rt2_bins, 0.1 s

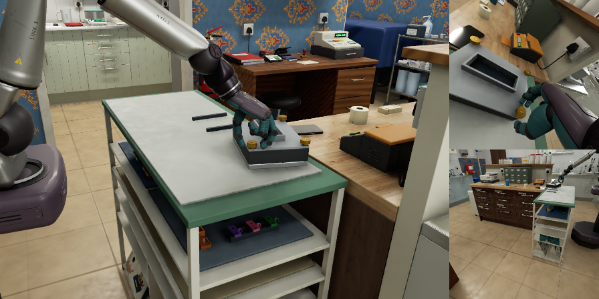R 595 -38 941, 0 0 -100, 93 -37 0, 37, tips 15 21 125, 24 73 125, 6 73 125, -10 40 66, -21 40 59. Base. Camera 217 -825 1294, 33 86 -40, 93 -35 2

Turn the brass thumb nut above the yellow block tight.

0 128 128 128 129 127 128 194 128 133 128 128 123 128 128 123 128 128 128 128 128 128 128 128 128 128
